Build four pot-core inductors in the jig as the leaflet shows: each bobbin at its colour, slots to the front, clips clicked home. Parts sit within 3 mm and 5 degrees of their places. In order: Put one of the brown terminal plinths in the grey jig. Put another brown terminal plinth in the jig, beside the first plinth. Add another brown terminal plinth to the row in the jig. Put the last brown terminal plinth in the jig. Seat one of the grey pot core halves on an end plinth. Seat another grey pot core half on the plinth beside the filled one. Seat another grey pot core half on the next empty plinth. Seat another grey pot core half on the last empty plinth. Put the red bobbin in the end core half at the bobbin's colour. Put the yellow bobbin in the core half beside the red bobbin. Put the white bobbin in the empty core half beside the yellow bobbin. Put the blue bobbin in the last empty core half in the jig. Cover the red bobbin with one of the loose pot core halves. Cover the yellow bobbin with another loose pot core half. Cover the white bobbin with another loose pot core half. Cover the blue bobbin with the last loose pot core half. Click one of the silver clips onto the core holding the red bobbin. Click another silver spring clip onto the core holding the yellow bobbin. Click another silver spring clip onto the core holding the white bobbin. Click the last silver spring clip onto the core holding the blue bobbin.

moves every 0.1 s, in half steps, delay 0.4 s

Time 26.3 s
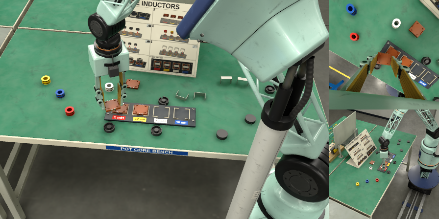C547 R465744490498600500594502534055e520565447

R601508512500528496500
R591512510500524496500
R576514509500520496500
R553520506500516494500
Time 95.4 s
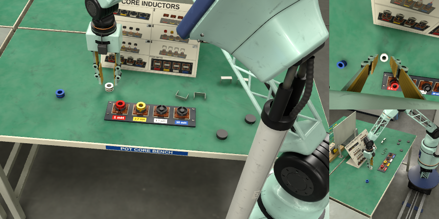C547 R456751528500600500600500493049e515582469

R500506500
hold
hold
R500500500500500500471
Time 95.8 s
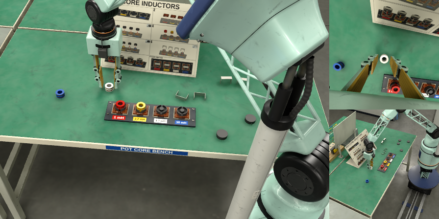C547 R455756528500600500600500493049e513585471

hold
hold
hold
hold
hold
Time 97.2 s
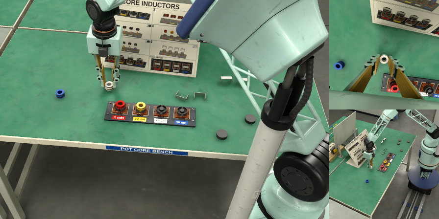C547 R456753527500600500600500493033e514583470

R589480443
R591488444
R591494444
R589500443
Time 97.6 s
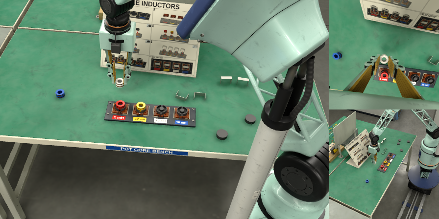C547 R470742519498600502600502493033e526569461

R587506444
R577512453
R563516460
R541522473
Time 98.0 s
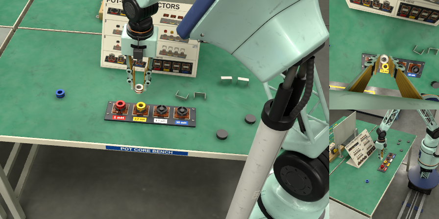C547 R490739507498600502600502493033e537559454

R523526485
R510522496
R502512501
hold
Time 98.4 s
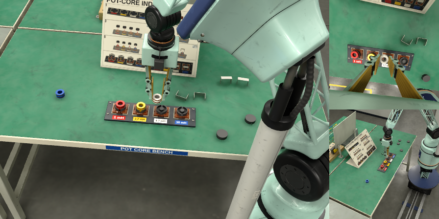C547 R506741496498600501600502493033e545554451

R500502500
hold
hold
hold
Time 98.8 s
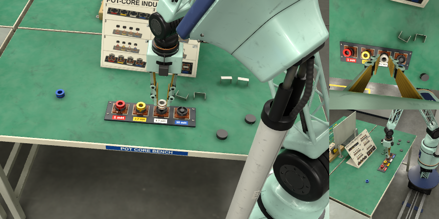C547 R509745494500600500600500493033e543555454

R500508500
R500518500
R498520499
R498516499
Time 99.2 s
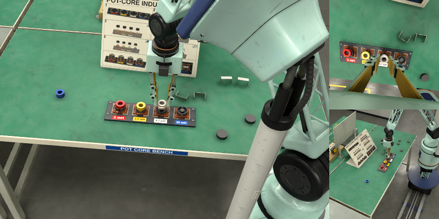C547 R509746494500600500600500493033e543555454

R500514500
R502514501
hold
R500502500
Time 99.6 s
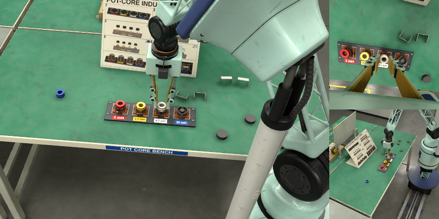C547 R509749494500600500600500493033e542557456

hold
hold
R500502500500500500516
hold
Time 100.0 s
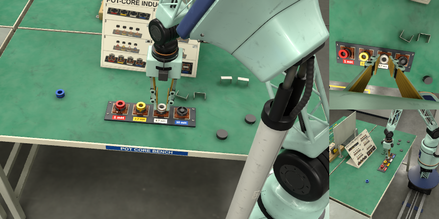C547 R509751494500600500600500493033e540559457

hold
hold
hold
hold
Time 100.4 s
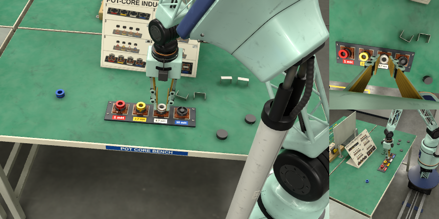C547 R509751494500600500600500493035e540559457

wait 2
R498484499
R491470501
R462466509
R429476517
R404484520
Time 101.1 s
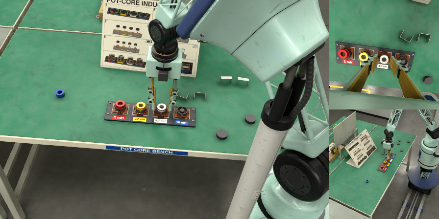C547 R509751494500600500600500493049e540559457

R394488523
R392494524
R392496524
R390498523500500504500
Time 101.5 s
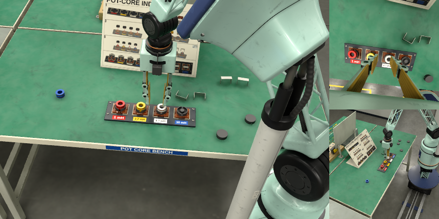C547 R502745496500600500600500493049e539557453

R390498523
R392500524
R391502526
R391504526
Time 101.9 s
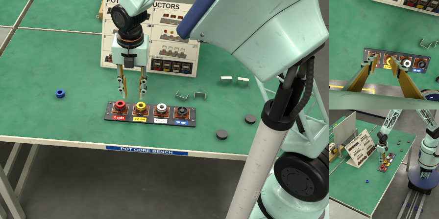C547 R479743501502600500600498493049e528563453

R392504524
R392506524
R390508523
R392512524
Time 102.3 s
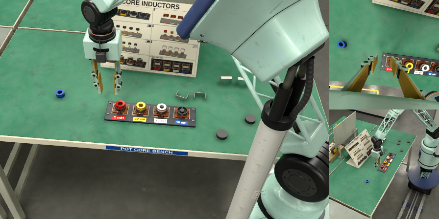C547 R455743506502600499600498492049e516572455

R394514523
R406518521
R422520518
R447526513
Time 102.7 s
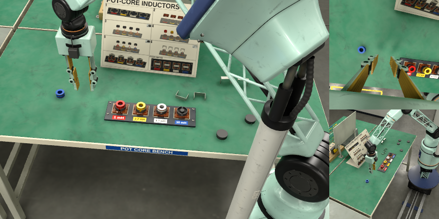C547 R432743511502600499600498492049e503583457

R469528507
R488522504
R496512500
R500506500
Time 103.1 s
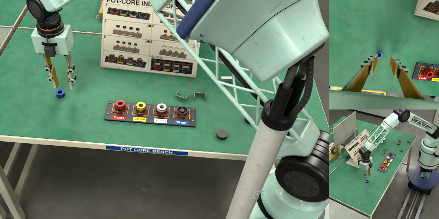C547 R412746515502600499600498492049e492597460

hold
hold
hold
R502514501
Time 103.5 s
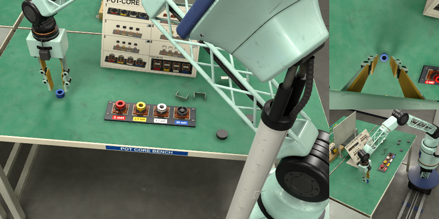C547 R407751516501600500600499492049e489602461

R502528501
R500530500
R500518500
hold
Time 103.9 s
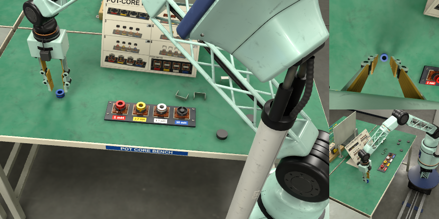C547 R408751516500600500600500492049e489601461

hold
hold
R500500500500500500471
hold
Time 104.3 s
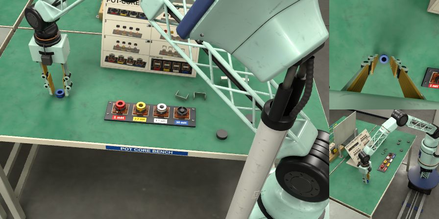C547 R408756516500600500600500492049e488604462

hold
hold
hold
hold
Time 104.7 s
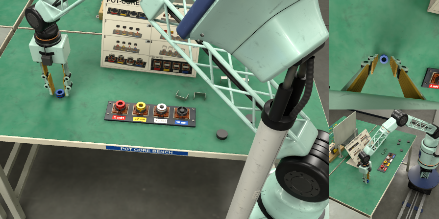C547 R408756516500600500600500492049e488604462

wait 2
R498486499
R498470499
R500446500
R502434501
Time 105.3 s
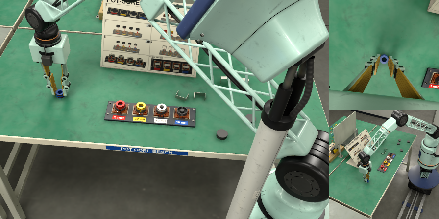C547 R408756516500600500600500492032e488604462

R502440501
R500458500
R500482500
hold
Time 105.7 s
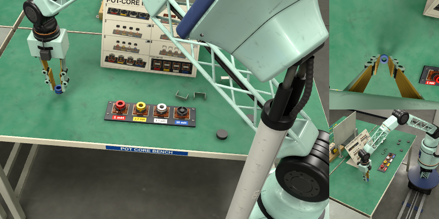C547 R408748516499600500600501492032e489600460

hold
hold
hold
B498495500
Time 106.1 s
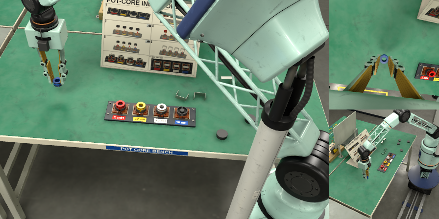C547 R408740516500600500600500492032e492596459

B495487500
B492477500
R500498500501500503500 B489468499
B485460499
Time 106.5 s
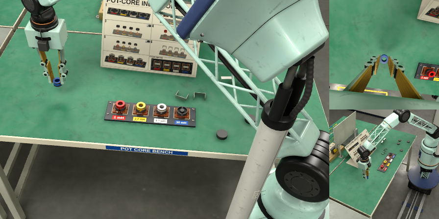C547 R408741516500600500600500492032e492596459

B483453499
B481447500
B479443499
B478439499
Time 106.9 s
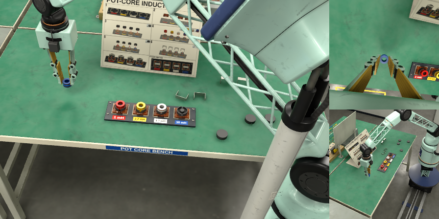C547 R419741516500600500600500492032e501596458

B477436499
B476435499
B477435499
B478437499
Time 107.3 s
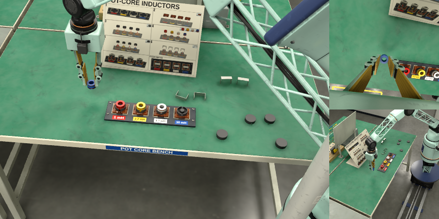C547 R441741514500600500600500492032e525596457

B478441499
B480445500
R500502500501500498500 B483451500
B485458499
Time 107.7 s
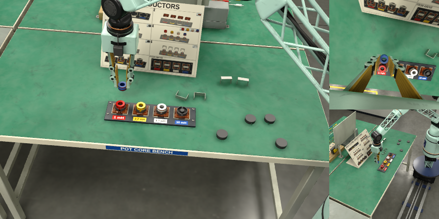C547 R475741513499600501600501492032e555596455

B488466499
B491474500
B494483500
B497492500
